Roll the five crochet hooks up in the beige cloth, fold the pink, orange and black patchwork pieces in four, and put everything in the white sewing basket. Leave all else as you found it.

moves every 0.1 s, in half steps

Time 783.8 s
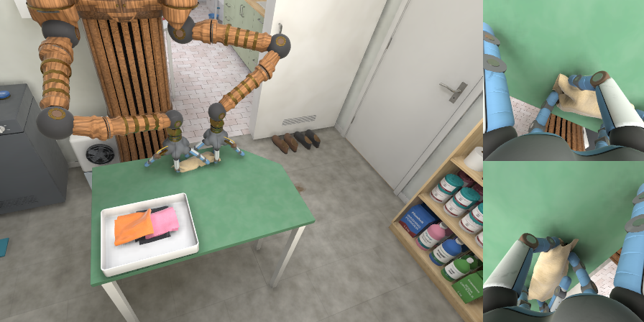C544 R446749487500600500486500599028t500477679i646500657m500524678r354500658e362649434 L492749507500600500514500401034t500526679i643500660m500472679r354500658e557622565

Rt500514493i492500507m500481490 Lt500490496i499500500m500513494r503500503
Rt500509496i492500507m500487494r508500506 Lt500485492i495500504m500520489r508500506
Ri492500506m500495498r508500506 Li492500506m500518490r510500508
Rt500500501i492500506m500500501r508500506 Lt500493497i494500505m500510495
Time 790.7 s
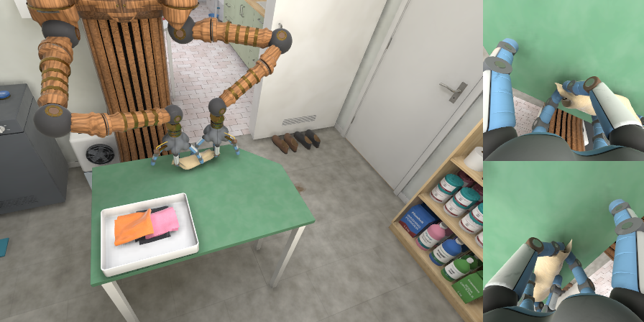C544 R447742487500600500486500599001t500490675i616500677m500511674r384500677e362645433 L492742507500600500514500401002t500511675i615500677m500489674r384500677e557616566

hold
R496494501 L496496501
R496492501 L498494501
R498490501 L498492501
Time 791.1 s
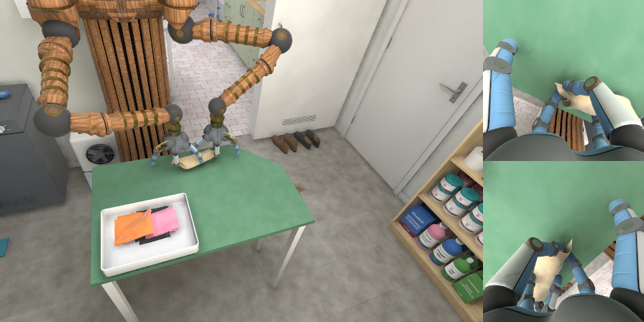C544 R446741487500600500486500599001t500490675i616500677m500511674r384500677e362645432 L492742507500600500514500401002t500511675i615500677m500489674r384500677e557616566

R499488502 L498490501
R499484502 L498488501
R496482501 L498486501
R496482501e499486496 L499486502
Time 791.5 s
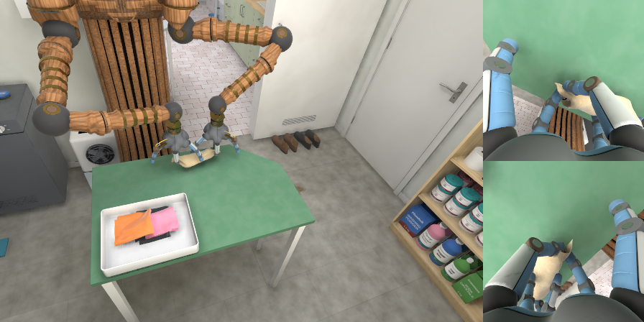C544 R446739487500600500486500599001t500490675i616500677m500511674r384500677e362644432 L492740507500600500514500401002t500511675i615500677m500489674r384500677e557614566

R498484501e503484497 L497486503
R498486501 L496488501
R498486501 L496490501
R496488501 L498492501
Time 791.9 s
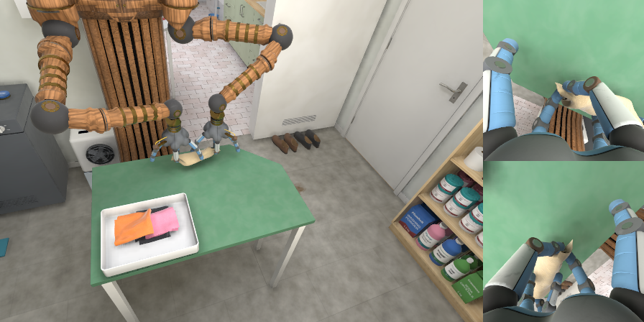C544 R447735487500600500486500599001t500490675i616500677m500511674r384500677e362641431 L492737507500600500514500401002t500511675i615500677m500489674r384500677e557612567

R496492501 L498492501
hold
hold
hold
R498494501 L498496499
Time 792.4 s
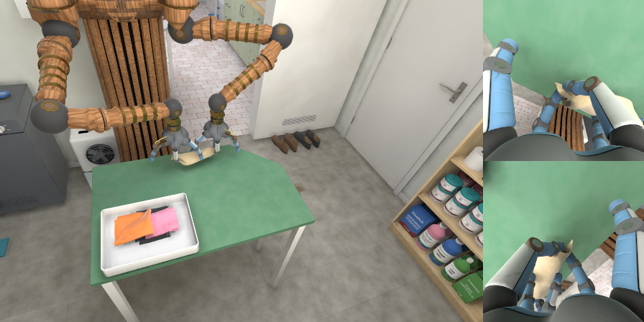C544 R446735487500600500486500599001t500490675i616500677m500511674r384500677e362641431 L492737507500600500514500401002t500511675i615500677m500489674r384500677e557611567

R495490497 L495492495
R494486491 L494486491
R492482486 L492480488499500498500
R490476480499500498500 L491474482498500499500
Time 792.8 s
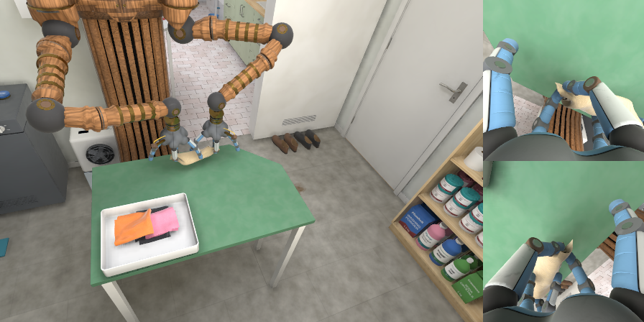C544 R446732484500600500486500599001t500490675i616500677m500511674r384500677e360639431 L491733504500600500514500401002t500511675i615500677m500489674r384500677e556610565

R489470476 L489472476
R488470472498500499500 L488472472
R487474468 L487474468498500499500
R486478462498500501500 L488476462
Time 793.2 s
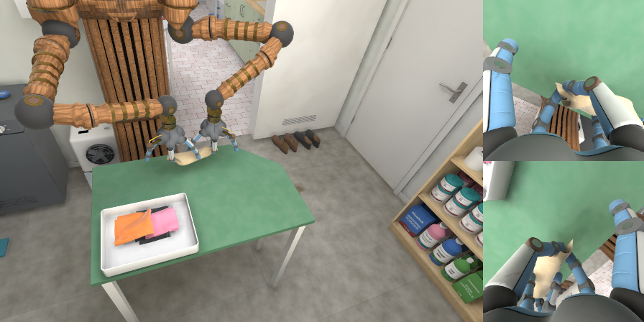C544 R444727478501600499486502599001t500490675i616500677m500511674r384500677e355635429 L489728498500600498514498401002t500511675i615500677m500489674r384500677e556607560

R485482459496502499500 L486482456498500499500
R483488453 L485488450496500499500
R482492449496500499500e471482493 L482492447495500497500
R481494445495500497500e465482493 L481494443495502497500
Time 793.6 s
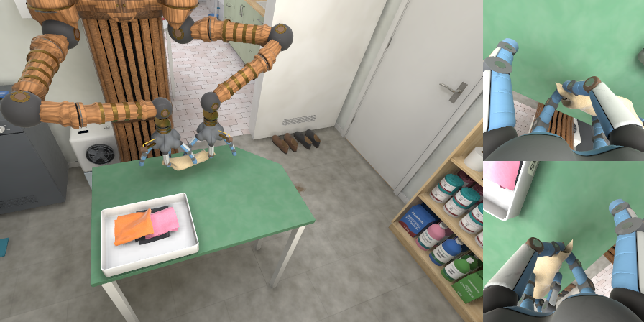C544 R440724466502600495487505599001t500490675i616500677m500511674r384500677e348631427 L486726486502600496513496401002t500511675i615500677m500489674r384500677e554607552

R481494445495502497500e465488495 L482496443495502497500
R481496445495502497500e468490496 L483496445495500497500
R481496445493502498500 L483494445493500498500
R481496445 L481494443
